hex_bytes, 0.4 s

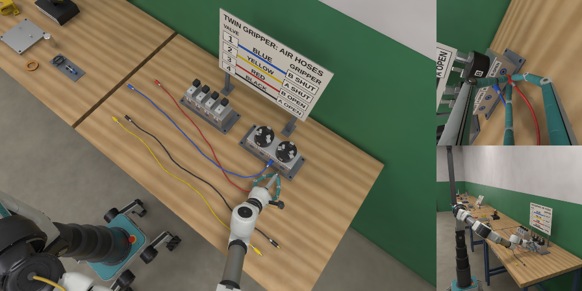R 234 1068 310, 51 55 66, -34 84 -43, 10, tips 0 -9 198, 12 5 198, -11 5 198. Camera 1998, 0 92 38, 100 -1 0

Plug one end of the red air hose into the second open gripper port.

80279087F7E77D87D5FFF800800800800800800800800800
